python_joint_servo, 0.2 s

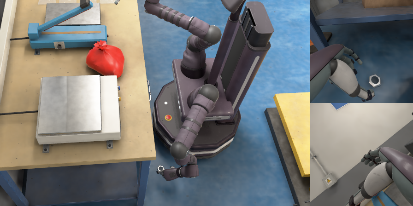R joints -95 61 -122 115 -34 -41 145, 582 -127 1150, 79 61 4, 55 -74 39, 114, tips 15 -24 137, 21 109 141, 4 109 141, -13 110 136, -28 111 118. L joints 55 82 -22 111 -62 -68 19, 263 365 97, 13 -51 -85, -97 -25 0, 49, tips 15 3 140, 15 -87 141, 7 -35 80, -9 -32 70, -22 -31 63. Torso joints 136. Camera 593 1249 2236, -12 -55 -83, -99 11 8
right.servo_j([-1.657, 1.058, -2.134, 2.014, -0.600, -0.708, 2.528])
right.gripper.move(0.114)
right.move_thumb(0.015, -0.024, 0.137)
right.move_index(0.021, 0.109, 0.141)
right.move_middle(0.004, 0.109, 0.141)
right.move_ring(-0.013, 0.110, 0.136)
right.move_little(-0.028, 0.111, 0.118)
left.servo_j([0.955, 1.429, -0.382, 1.932, -1.076, -1.193, 0.325])
left.gripper.move(0.049)
left.move_thumb(0.015, 0.003, 0.140)
left.move_index(0.015, -0.087, 0.141)
left.move_middle(0.007, -0.035, 0.080)
left.move_ring(-0.009, -0.032, 0.070)
left.move_little(-0.022, -0.031, 0.063)
torso.move(0.136)

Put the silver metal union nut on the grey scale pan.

right.servo_j([-1.659, 1.058, -2.138, 2.014, -0.604, -0.708, 2.532])
left.servo_j([0.953, 1.427, -0.384, 1.936, -1.076, -1.195, 0.325])
left.move_thumb(0.015, 0.002, 0.140)
left.move_index(0.015, -0.088, 0.141)
torso.move(0.127)
